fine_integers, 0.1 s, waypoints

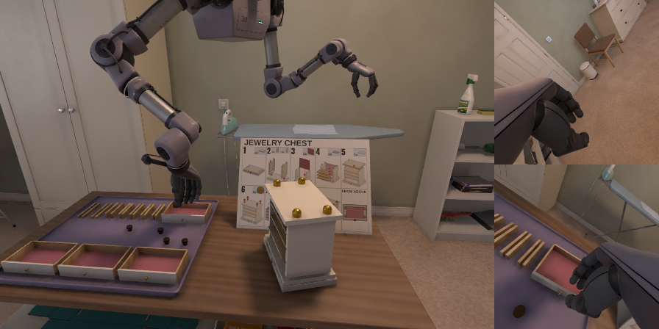R 36 -411 915, -1 -16 -99, -35 93 -15, 16, tips 15 31 124, 22 63 125, 5 63 125, -12 63 122, -32 64 109. L 447 299 1191, 11 6 -99, -99 8 -10, 25, tips 15 -27 124, 22 -67 125, 5 -66 125, -13 -67 122, -32 -68 110. Base. Camera 620 -991 1329, -47 81 -35, 87 50 -2
3594,-41063,91480,5470,-30489,2393,1644,1487,3123,12432,2184,6255,12517,500,6279,12544,-1220,6307,12170,-3157,6380,10948,44708,29933,119107,-20545,22135,-370,2469,1537,-2693,12419,2224,-6683,12524,500,-6640,12516,-1252,-6662,12186,-3238,-6767,10968,0,0,0

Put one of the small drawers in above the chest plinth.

2212,-40603,90156,8472,-30109,702,1665,1526,3098,12377,2160,6230,12504,500,6206,12496,-1246,6299,12174,-3121,6384,10949,44624,29890,119137,-20611,22220,-373,2483,1530,-2696,12419,2240,-6710,12582,500,-6625,12492,-1278,-6656,12189,-3236,-6782,10970,-15,-21,-4
